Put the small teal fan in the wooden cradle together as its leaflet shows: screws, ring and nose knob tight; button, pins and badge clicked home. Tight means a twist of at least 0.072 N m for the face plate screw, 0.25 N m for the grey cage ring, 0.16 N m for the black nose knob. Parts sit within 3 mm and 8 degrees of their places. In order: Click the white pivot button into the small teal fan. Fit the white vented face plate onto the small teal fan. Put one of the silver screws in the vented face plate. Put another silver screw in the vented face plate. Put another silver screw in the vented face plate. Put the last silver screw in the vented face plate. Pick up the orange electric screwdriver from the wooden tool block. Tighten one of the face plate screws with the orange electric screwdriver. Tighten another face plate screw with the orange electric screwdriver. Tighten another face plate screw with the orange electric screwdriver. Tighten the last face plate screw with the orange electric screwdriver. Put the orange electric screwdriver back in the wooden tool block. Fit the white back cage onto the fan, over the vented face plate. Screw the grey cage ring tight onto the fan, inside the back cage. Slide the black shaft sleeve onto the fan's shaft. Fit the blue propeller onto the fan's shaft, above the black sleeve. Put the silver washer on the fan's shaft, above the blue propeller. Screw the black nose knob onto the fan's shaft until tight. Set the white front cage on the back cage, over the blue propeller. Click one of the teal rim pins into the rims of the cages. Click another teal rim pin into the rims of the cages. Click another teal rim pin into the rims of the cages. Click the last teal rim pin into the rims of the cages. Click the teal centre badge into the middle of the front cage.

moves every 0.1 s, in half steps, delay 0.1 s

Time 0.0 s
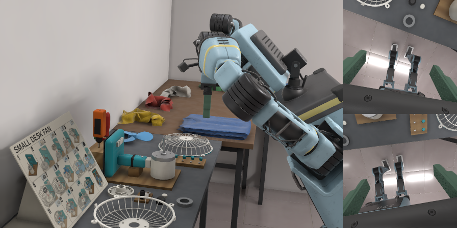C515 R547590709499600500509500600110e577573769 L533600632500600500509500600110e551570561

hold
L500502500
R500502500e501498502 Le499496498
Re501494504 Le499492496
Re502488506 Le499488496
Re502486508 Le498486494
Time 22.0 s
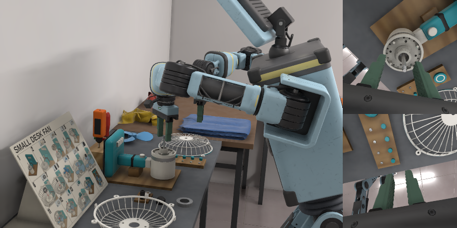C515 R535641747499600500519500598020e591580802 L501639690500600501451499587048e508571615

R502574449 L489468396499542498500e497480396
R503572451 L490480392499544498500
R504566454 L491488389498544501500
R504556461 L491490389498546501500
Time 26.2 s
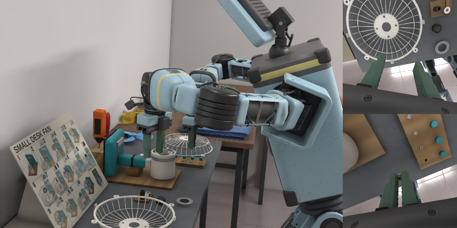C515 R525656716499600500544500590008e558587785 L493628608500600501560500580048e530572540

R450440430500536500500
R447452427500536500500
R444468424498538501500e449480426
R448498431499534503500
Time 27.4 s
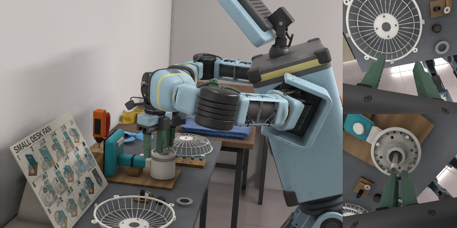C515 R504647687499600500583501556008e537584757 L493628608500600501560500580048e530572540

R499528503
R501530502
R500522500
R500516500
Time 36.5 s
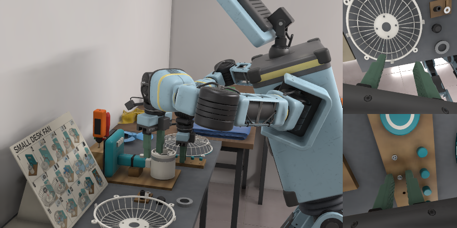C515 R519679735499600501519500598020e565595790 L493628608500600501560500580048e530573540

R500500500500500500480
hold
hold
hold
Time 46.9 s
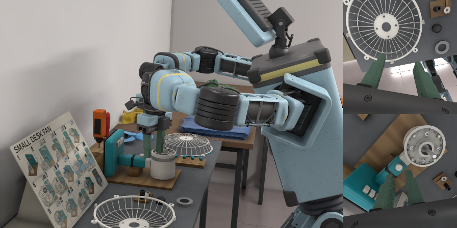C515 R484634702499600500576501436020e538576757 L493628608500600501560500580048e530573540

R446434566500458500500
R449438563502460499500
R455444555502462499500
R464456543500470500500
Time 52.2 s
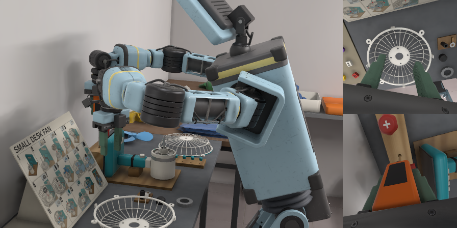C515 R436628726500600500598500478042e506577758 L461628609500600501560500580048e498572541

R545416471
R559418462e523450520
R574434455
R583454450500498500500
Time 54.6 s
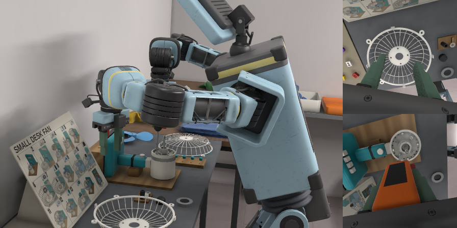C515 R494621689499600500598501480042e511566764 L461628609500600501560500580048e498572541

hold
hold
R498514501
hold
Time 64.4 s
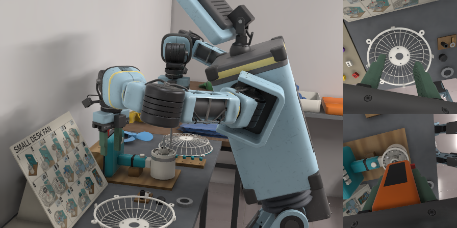C515 R506617697499600501598501481042e518563773 L461628609500600501560500580048e498572541

R500526500
R502520499
R501514502
R501516502
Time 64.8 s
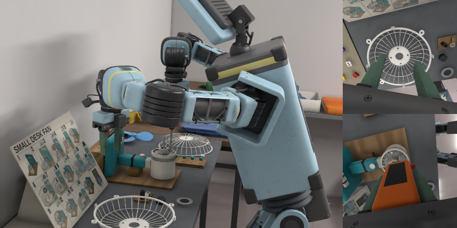C515 R506621697499600501598501481042e518565773 L461628609500600501560500580048e498572541

hold
hold
hold
hold
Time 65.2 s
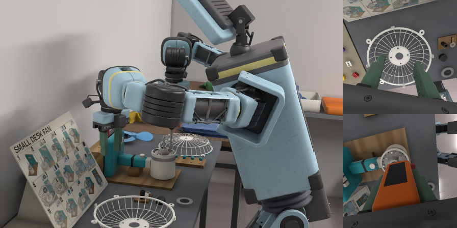C515 R506621697499600501598501481042e518565773 L461628609500600501560500580048e498572541

R501516502
hold
hold
R499516503
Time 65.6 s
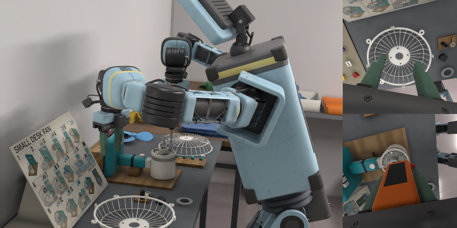C515 R506621697499600501598501481042e518566773 L461628609500600501560500580048e498572541

hold
R501516502
hold
hold
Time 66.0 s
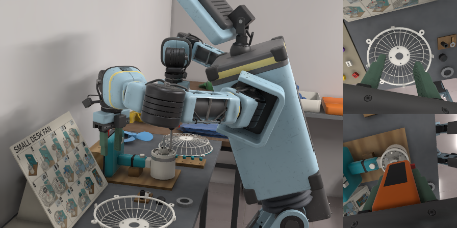C515 R506621697499600501598501481042e518566773 L461628609500600501560500580048e498572541

hold
R501516502
hold
hold
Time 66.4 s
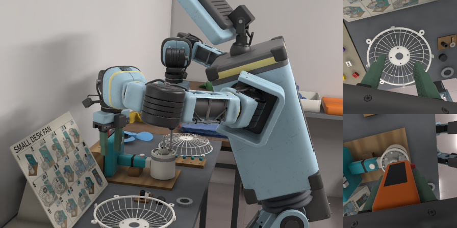C515 R506621697499600501598501481042e517566773 L461628609500600501560500580048e498572541

R499516503
hold
hold
R501516502
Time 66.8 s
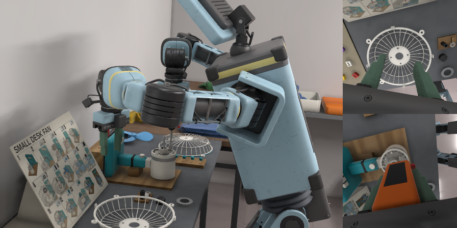C515 R506622697500600501598501481042e517566773 L461628609500600501560500580048e498572541

hold
hold
hold
hold
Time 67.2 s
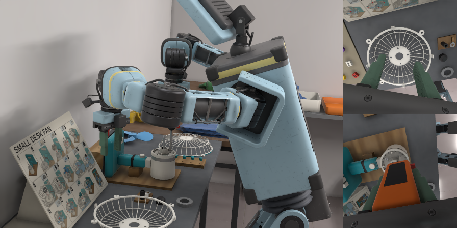C515 R506622697499600501598501481042e517566773 L461628609500600501560500580048e498572541

R501512502499502498500
hold
hold
hold
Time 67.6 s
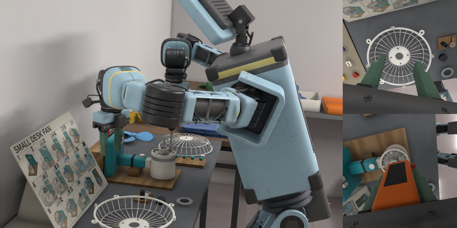C515 R506622697499600501598501482042e517566773 L461628609500600501560500580048e498572541

hold
hold
R501504502500502500500
R501496502500498500500
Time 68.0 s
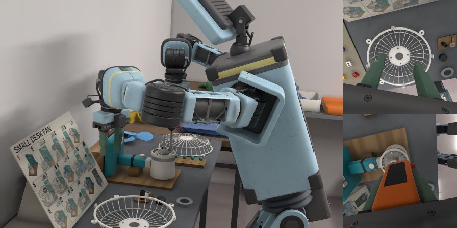C515 R506622697499600501598501483042e517566773 L461628609500600501560500580048e498572541

R501482502
R499470503
R492470507502504499500
R484480516500506500500
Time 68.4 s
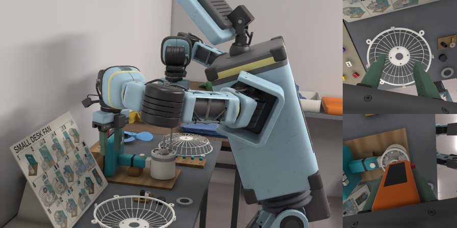C515 R506619698499600501599501483042e518565774 L461627609500600501560500580048e498572541

R470490518500504500500
R460496513
R460502500e493500492
R468504492
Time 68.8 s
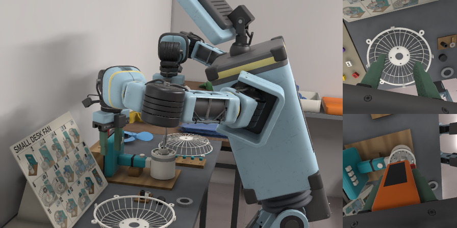C515 R500616701500600501598500481042e519565775 L461628609500600501560500580048e498572541

R482502491
hold
hold
R500498500
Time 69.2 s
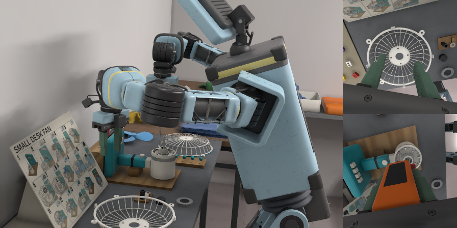C515 R496617700500600501598501481042e518565773 L461628609500600501560500580048e498572541

R500500500
R499512498
R500524500
R500526500
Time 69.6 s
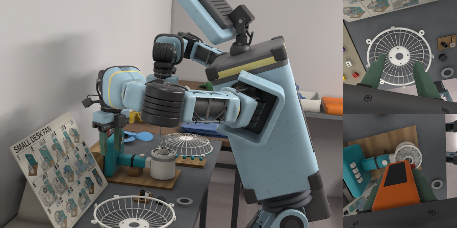C515 R496618700499600501598501481042e517565773 L461628609500600501560500580048e498572541

R500520500
R501514502
R501516502
hold
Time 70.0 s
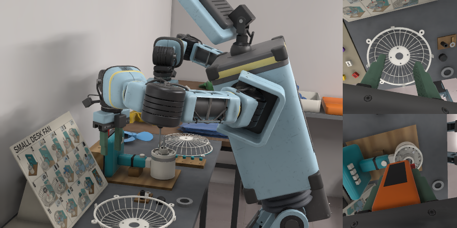C515 R496621699499600501598501481042e517567773 L461628609500600501560500580048e498572541

hold
hold
hold
R501516502
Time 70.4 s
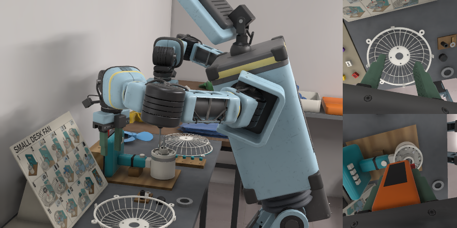C515 R496621699499600501598501481042e517567773 L461628609500600501560500580048e498572541

hold
hold
R499516503
hold
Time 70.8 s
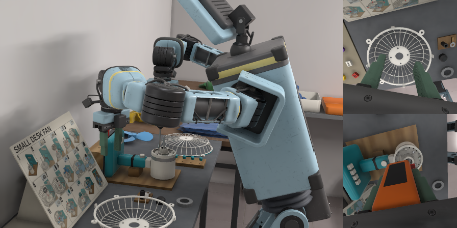C515 R496621699499600501598501481042e517567773 L461628609500600501560500580048e498572541

R501516502
hold
hold
R501516502
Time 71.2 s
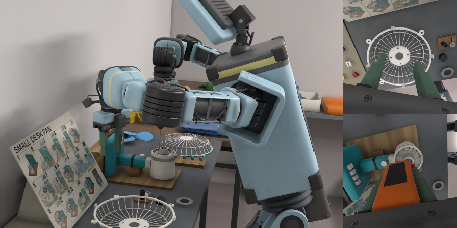C515 R496621699499600501598501481042e517567773 L461628609500600501560500580048e498572541

hold
hold
R499516503
hold
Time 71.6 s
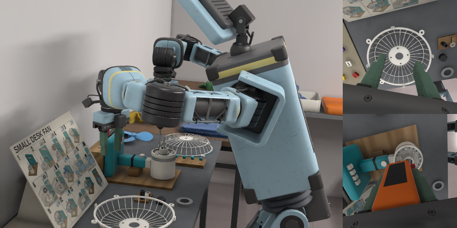C515 R496622699499600501598501481042e517567773 L461628609500600501560500580048e498572541

R501516502
hold
hold
hold
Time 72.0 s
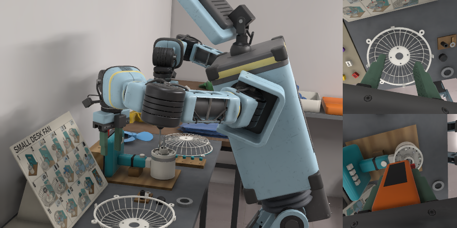C515 R496622699499600501598501481042e517568773 L461628609500600501560500580048e498572541

hold
hold
hold
hold
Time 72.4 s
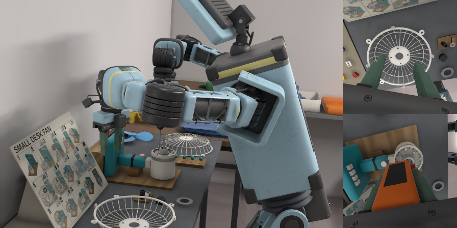C515 R496622699499600501598501481042e517568773 L461628609500600501560500580048e498572541

hold
hold
hold
hold
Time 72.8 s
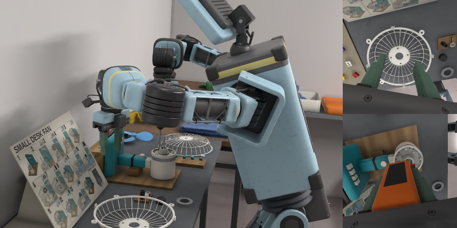C515 R496622699499600501598501482042e517568773 L461628609500600501560500580048e498572541

hold
hold
hold
R501504502500502500500
R501496502500498500500
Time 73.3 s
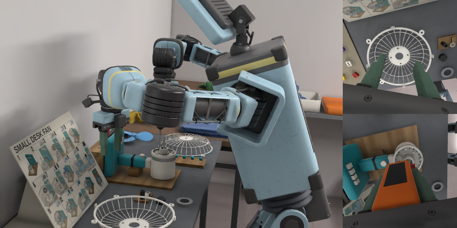C515 R496622699499600501599501483042e517568773 L461628609500600501560500580048e498572541

R501480502
R495464504
R476448510
R454444519
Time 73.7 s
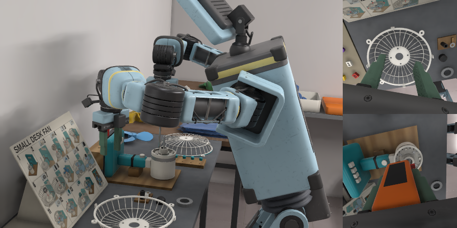C515 R495618700499600501599501484042e517566773 L461628609500600501560500580048e498572541

R430448529499502498500e503482497
R415458536e499482490
R409464538500502500500
R407466539501504502500
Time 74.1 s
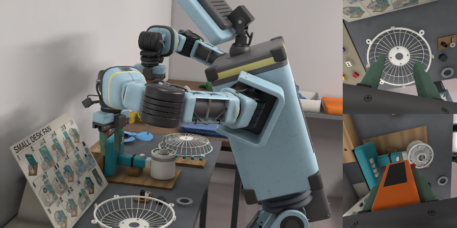C515 R482608706501600501598499483042e518563773 L461628609500600501560500580048e498573541

R408482541
R406492541503502501500
R406510539503502501500
R409528538501504502500
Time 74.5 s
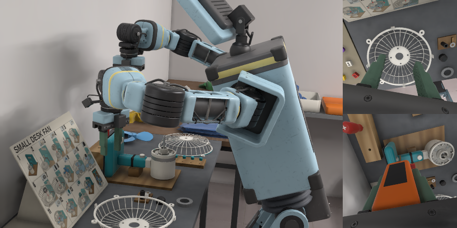C515 R461603715501600501598499481042e515563768 L461628609500600500560500580048e498572541

R417550536
R426562531501502502500
R439568524
R452562520
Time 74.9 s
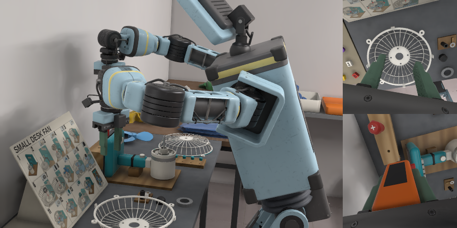C515 R443612723501600501598499478042e509569761 L461628609500600500560500580048e498572541

R470546512
R483528506501502502500
R492512502
hold
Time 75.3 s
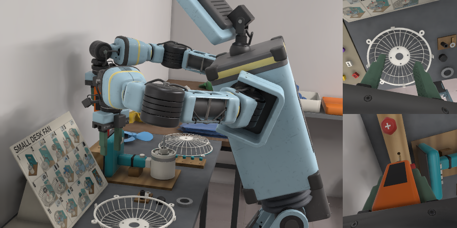C515 R436622726500600501597500478042e506574757 L461628609500600501560500580048e498572541

hold
hold
hold
R499518498
R499538498
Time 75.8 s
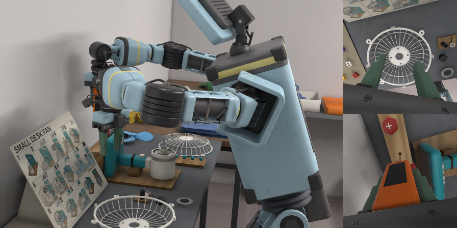C515 R436623726500600501597500477042e506574757 L461628609500600501560500580048e498572541

R499542498
R500534500
R502538499
R503544501
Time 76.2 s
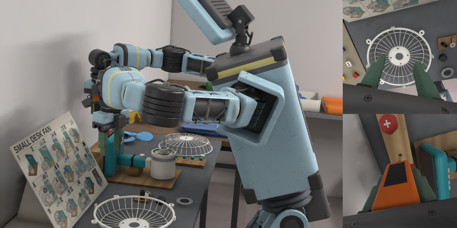C515 R435631726500600501597500477042e505578758 L461628609500600501560500580048e498572541

R500552500
R500556500
R500546500
R500528500
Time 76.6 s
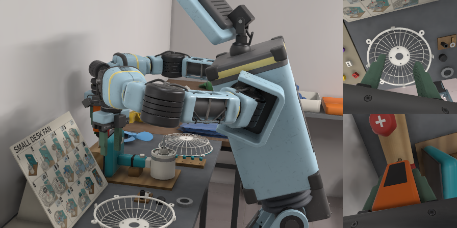C515 R435643726500600501597500477042e505584758 L461628609500600501560500580048e498572541

hold
R502502499e500494500
R500498500
hold
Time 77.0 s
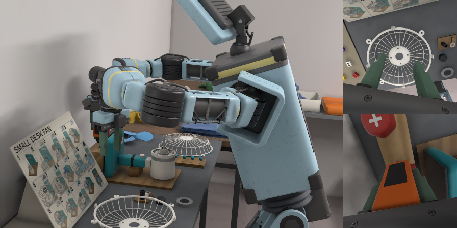C515 R435647726500600501597500477042e505586758 L461628609500600501560500580048e498572541

R500500500500500500522 L500500500500500500476
hold
hold
hold
